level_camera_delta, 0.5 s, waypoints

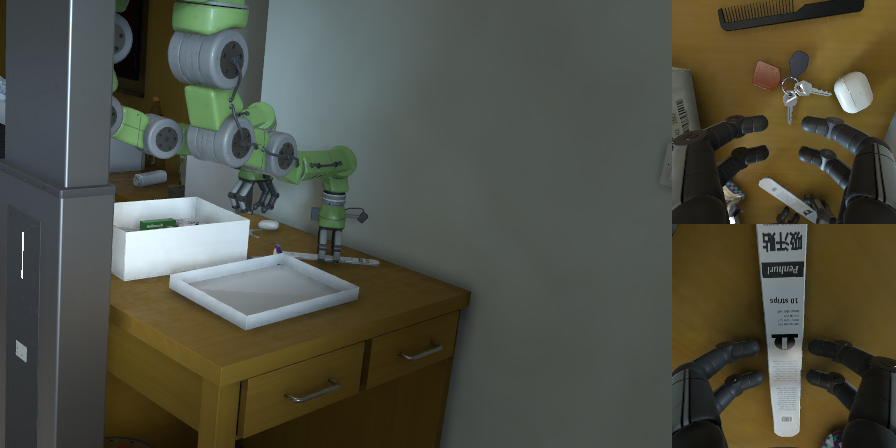R 43 605 1981, 0 100 0, 4 0 -100, 47, tips 18 -32 131, 18 32 130, -18 32 130, -18 -31 130. L -168 535 2114, 0 100 -1, 69 1 73, 32, tips 18 24 131, 18 -24 131, -18 -24 131, -18 24 130. Base. Camera 603, 3 25 97, 99 -11 0

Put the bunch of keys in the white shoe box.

R500502499500500500501t500501501i500500501m500500501r500498501 L505507508501497499499t500500500i500500500m500500500r500500500 B500500500
